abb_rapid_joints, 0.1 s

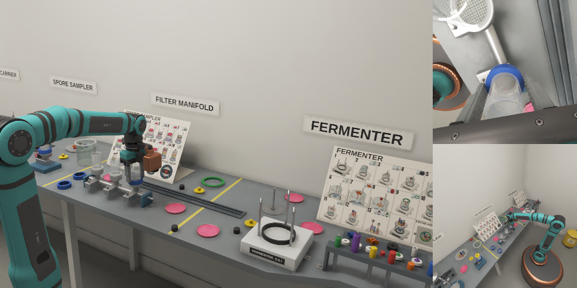R joints -26 -11 115 0 75 105, 491 211 112, 0 0 -100, 98 20 0, 59. Base. Camera -168 -1050 745, 62 72 -33, 76 -64 3
MoveAbsJ [-26.1,-10.6,115.3,0.1,75.1,104.8], vmax, fine, tool0;
g_MoveTo 59.2;
Set_base [0.0,0.0,0.0];

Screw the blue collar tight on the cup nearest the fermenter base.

MoveAbsJ [-26.1,-10.6,115.3,0.0,75.1,129.9], vmax, fine, tool0;
g_MoveTo 48.0;
